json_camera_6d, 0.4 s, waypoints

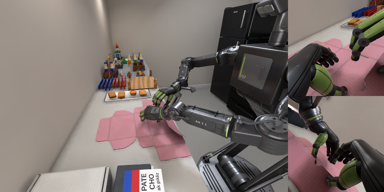R 97 62 786, -44 90 2, -65 -31 -69, 44, tips 15 19 124, 21 78 125, 4 78 125, -12 79 122, -27 81 109. L 40 119 757, -5 54 84, 91 37 -19, 61, tips 13 -4 124, 21 -80 126, 4 -79 125, -12 -80 122, -27 -82 109. Base. Camera 1312, -5 -90 -44
{"right": {"position": [0.097, 0.062, 0.786], "rotation": [0.616, 0.317, -0.721, -0.651, -0.310, -0.693], "gripper": 0.044, "thumb": [0.015, 0.019, 0.124], "index": [0.021, 0.078, 0.125], "middle": [0.004, 0.078, 0.125], "ring": [-0.012, 0.079, 0.122], "little": [-0.027, 0.081, 0.109]}, "left": {"position": [0.040, 0.119, 0.757], "rotation": [0.412, -0.752, 0.514, 0.910, 0.372, -0.185], "gripper": 0.061, "thumb": [0.013, -0.004, 0.124], "index": [0.021, -0.080, 0.126], "middle": [0.004, -0.079, 0.125], "ring": [-0.012, -0.080, 0.122], "little": [-0.027, -0.082, 0.109]}, "base": [0.000, 0.000, 0.000]}

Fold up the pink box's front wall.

{"right": {"position": [0.098, 0.068, 0.790], "rotation": [0.615, 0.317, -0.722, -0.653, -0.308, -0.691], "gripper": 0.056, "thumb": [0.013, 0.008, 0.125], "index": [0.021, 0.078, 0.125], "middle": [0.004, 0.078, 0.125], "ring": [-0.012, 0.079, 0.122], "little": [-0.027, 0.081, 0.109]}, "left": {"position": [0.039, 0.119, 0.758], "rotation": [0.413, -0.752, 0.514, 0.909, 0.373, -0.184], "gripper": 0.055, "thumb": [0.015, -0.010, 0.124], "index": [0.021, -0.084, 0.126], "middle": [0.004, -0.083, 0.125], "ring": [-0.012, -0.084, 0.122], "little": [-0.027, -0.086, 0.109]}, "base": [0.000, 0.000, 0.000]}
